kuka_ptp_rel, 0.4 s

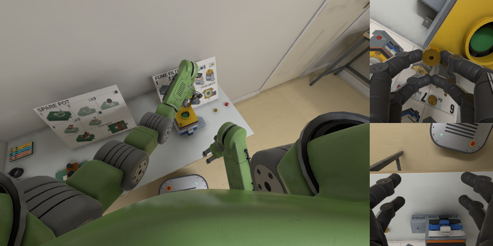R joints -3 -49 32 132 116 153 14, 233 -190 179, 0 0 -100, -26 97 0, 79, tips 18 -48 147, 18 47 146, -18 48 147, -18 -48 147. L joints -32 45 5 47 140 119 127, 572 -104 160, 0 0 -100, -71 70 0, 19, tips 18 17 147, 18 -18 146, -18 -6 143, -18 6 142. Torso joints 810. Base. Camera 94 -11 856, 44 -7 -89, -17 -99 0

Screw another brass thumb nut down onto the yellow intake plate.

R: PTP_REL {A1 -0.04, A2 -0.03, A3 -0.05, A4 0.08, A5 0.02, A6 -0.03, A7 0.06}
R: GRIP(79.6)
L: PTP_REL {A1 -0.85, A2 3.22, A3 0.65, A4 -7.00, A5 2.82, A6 -4.59, A7 -46.38}
L: GRIP(3.6)
L: SET_ring({ring_x 0.0, ring_y 0.4, ring_z 1.0})
